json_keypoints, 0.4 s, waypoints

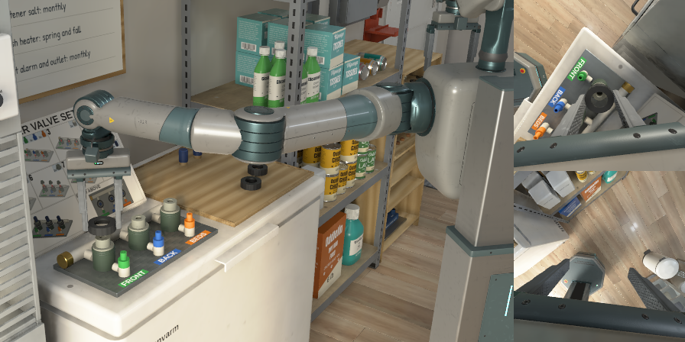R 504 -140 1162, 0 0 -100, 0 -100 0, 128. L 8 911 972, 0 0 -100, 0 100 0, 59. Base. Camera -1382 915 1691, 89 -22 -40, -23 -97 4
{"right": {"points": [503.9, -140.0, 1281.8, 503.7, -66.2, 1161.7, 503.5, -214.2, 1161.9]}, "left": {"points": [8.0, 910.6, 1092.4, 7.6, 950.2, 972.5, 7.8, 871.4, 972.4]}, "base": [0.0, 0.0, 0.000]}

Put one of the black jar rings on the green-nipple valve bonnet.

{"right": {"points": [503.9, -140.1, 1281.8, 503.7, -66.1, 1161.8, 503.5, -214.1, 1161.8]}, "left": {"points": [8.2, 910.1, 1062.8, 8.0, 947.9, 942.9, 8.1, 872.7, 942.7]}, "base": [0.1, -0.1, 0.000]}
